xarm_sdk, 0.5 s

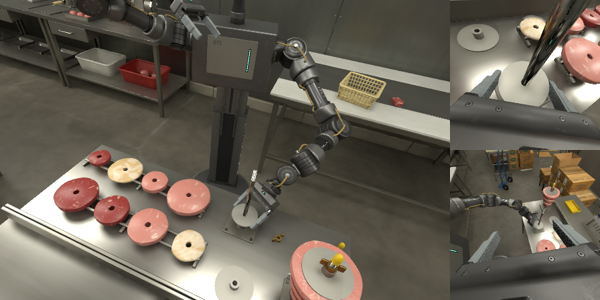R 397 -48 590, 35 74 -57, 94 -29 20, 110. L 662 180 68, 53 -56 -64, -73 -68 0, 95. Base. Camera 1206 141 841, -75 -8 -66, -19 98 9
right.set_servo_cartesian([397.1, -47.6, 589.7, 160.4, -52.7, 88.6])
right.set_gripper_position(850)
left.set_servo_cartesian([661.8, 179.9, 68.3, -180.0, -50.4, -47.0])
left.set_gripper_position(732)
base.move(0.0, 0.0, 0.0)

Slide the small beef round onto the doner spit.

right.set_servo_cartesian([397.2, -47.5, 589.7, 160.5, -52.7, 88.6])
left.set_servo_cartesian([661.2, 180.8, 68.9, -180.0, -50.3, -46.9])
left.set_gripper_position(848)
